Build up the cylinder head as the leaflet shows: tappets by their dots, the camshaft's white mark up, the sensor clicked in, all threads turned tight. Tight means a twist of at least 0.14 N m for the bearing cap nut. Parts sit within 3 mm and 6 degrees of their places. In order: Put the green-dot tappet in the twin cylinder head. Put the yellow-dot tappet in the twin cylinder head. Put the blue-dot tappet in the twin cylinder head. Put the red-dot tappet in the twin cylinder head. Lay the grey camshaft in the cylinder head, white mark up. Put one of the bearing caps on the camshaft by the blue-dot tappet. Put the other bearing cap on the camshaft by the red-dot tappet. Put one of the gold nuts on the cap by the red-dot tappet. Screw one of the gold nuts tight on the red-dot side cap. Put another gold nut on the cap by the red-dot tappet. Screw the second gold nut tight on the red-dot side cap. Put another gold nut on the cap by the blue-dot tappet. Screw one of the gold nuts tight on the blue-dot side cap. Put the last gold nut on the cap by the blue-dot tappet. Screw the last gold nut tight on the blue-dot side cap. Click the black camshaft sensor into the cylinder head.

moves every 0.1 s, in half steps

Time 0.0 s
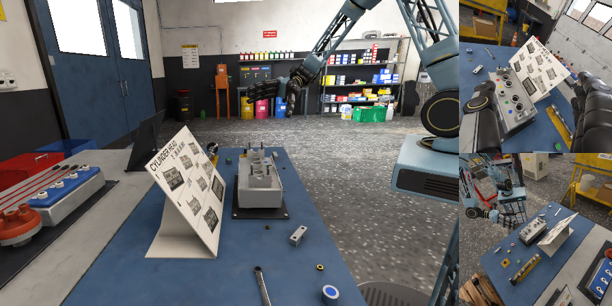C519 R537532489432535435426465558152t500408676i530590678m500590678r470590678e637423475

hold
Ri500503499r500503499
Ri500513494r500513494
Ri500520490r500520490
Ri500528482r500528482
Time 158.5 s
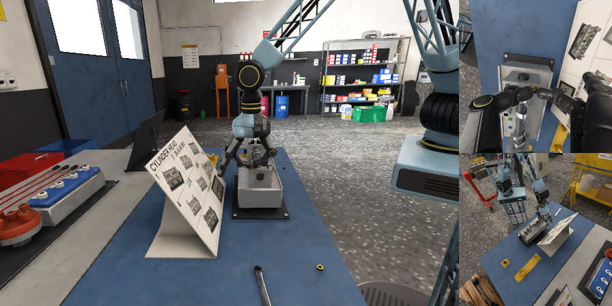C519 R514573426501600500400501505005t500484658i530598675m500512660r470594677e598426410

R501502502500586500500
R501502502500588500500
R501502502500570500500e496508467
R503502500500536500500
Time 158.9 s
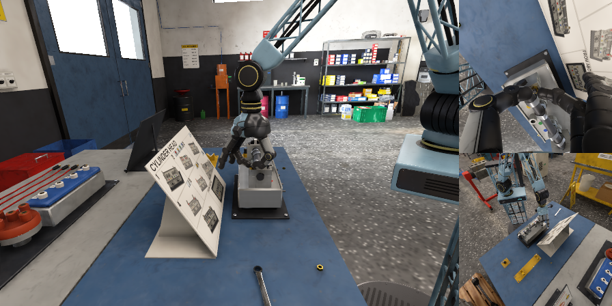C519 R514573426501600500419501558007t500483659i530598675m500513661r470594677e598427404

hold
R500502500
hold
Rt500508495m500487493
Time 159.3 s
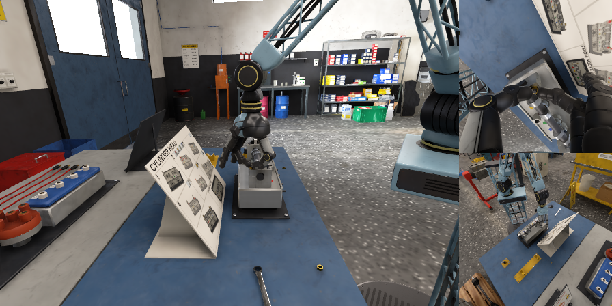C519 R514573426501600500421501562007t500483659i530598675m500513661r470594677e598427403

Rt500501500m500499500
Rt500499500m500501500
hold
Rt500498500m500502500
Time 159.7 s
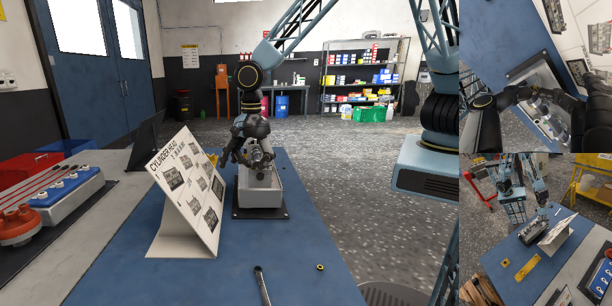C519 R514573426501600500421501562008t500482659i530598675m500514661r470594677e598427403

Rt500498500m500502500
Rt500494500i500502499m500506500r500502499
Rt500493499i500514492m500508499r500516491
Ri500516490r500517491
Ri500515490r500517490
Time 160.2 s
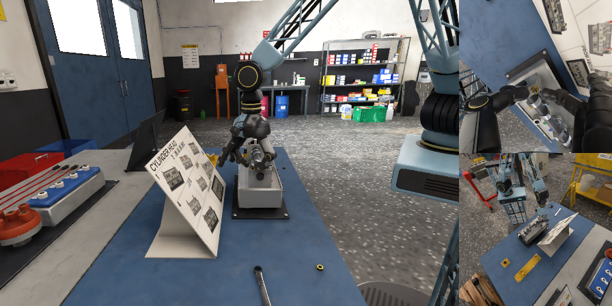C519 R514573426501600500421501562021t500476658i530608670m500521660r470606671e598427403

Rt500499500i500512491r500516489
Ri500511491r500513490
Ri500509493r500510492
R500496500
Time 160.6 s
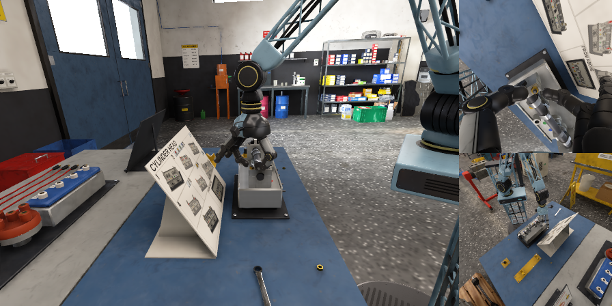C519 R514573426501600500421501562024t500475658i530622659m500523660r470622659e598427403

R500492500
R501490502
R503490500
hold
